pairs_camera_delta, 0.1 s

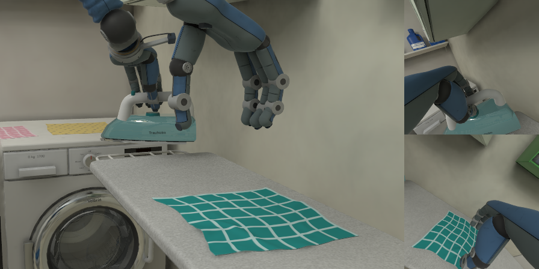R 29 -34 807, -3 98 18, 90 -5 42, 103, tips 27 10 198, 37 139 200, 7 139 199, -22 139 194. L -138 -98 1372, 17 84 52, 9 51 -86, 7, tips 26 -58 196, 37 -93 199, 8 -90 197, -21 -92 192. Camera 1189, 3 -98 -18

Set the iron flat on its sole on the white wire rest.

R: position x=+0 y=+0 z=+0 grip=-10 thumb thumb_x=+0 thumb_y=+6 thumb_z=+0 index index_x=+0 index_y=-4 index_z=+0 middle middle_x=+0 middle_y=-3 middle_z=+0 ring ring_x=+0 ring_y=-4 ring_z=+0 | L: position x=-7 y=-5 z=+18 rotation rx=+0.3 ry=-10.8 rz=-1.9 grip=-7 thumb thumb_x=+4 thumb_y=-26 thumb_z=-9 index index_x=-1 index_y=+18 index_z=-7 middle middle_x=+0 middle_y=+4 middle_z=-3 ring ring_x=+0 ring_y=+2 ring_z=-1
